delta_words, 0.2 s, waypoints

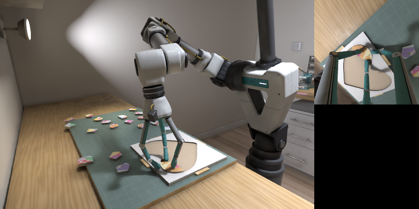R 16 330 502, 13 99 -7, -80 15 58, 37, tips 0 -25 200, 20 12 199, -22 13 200. Base. Camera 1169, -1 28 96, 100 3 0

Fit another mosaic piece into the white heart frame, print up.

R left 2 up 9 away 3 open 1t500500500i500500500m500500500 B500500500
